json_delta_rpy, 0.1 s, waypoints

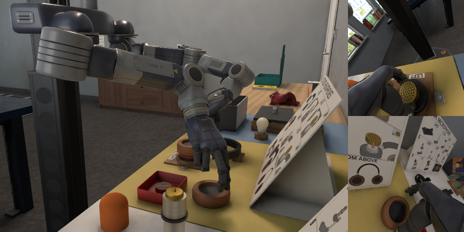R 483 -379 63, 0 0 -100, 51 -86 0, 95, tips 15 -8 124, 24 102 126, 6 102 125, -10 40 66, -21 40 59. L 451 -27 50, 0 -1 -100, 96 28 0, 45, tips 14 -17 124, 24 -78 125, 6 -76 125, -10 -43 56, -22 -42 51. Base. Camera 492 -1017 373, -15 96 -26, 99 16 1

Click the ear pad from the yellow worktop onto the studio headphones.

{"right": {"position": {"x": -0.1, "y": 0.9, "z": 0.8}, "rotation": {"roll": 0.3, "pitch": -0.1, "yaw": 0.1}, "thumb": {"thumb_x": 0.0, "thumb_y": 0.3, "thumb_z": 0.0}, "index": {"index_x": 0.0, "index_y": 0.0, "index_z": 0.3}, "middle": {"middle_x": -0.1, "middle_y": -0.5, "middle_z": -0.3}, "ring": {"ring_x": 0.1, "ring_y": 0.0, "ring_z": -1.1}, "little": {"little_x": -0.6, "little_y": 0.1, "little_z": -0.5}}, "left": {"position": {"x": -0.2, "y": 2.3, "z": 0.7}, "rotation": {"roll": 0.1, "pitch": 0.2, "yaw": -2.4}, "grip": 0.54, "thumb": {"thumb_x": -0.5, "thumb_y": 4.4, "thumb_z": 0.2}, "index": {"index_x": 0.1, "index_y": -4.8, "index_z": 0.2}, "middle": {"middle_x": -0.1, "middle_y": -4.4, "middle_z": 0.2}, "ring": {"ring_x": 0.3, "ring_y": 0.4, "ring_z": 0.3}, "little": {"little_x": 0.6, "little_y": 0.9, "little_z": 0.8}}, "base": {"forward": 0.0, "left": -0.1, "turn_left": 0.0}}
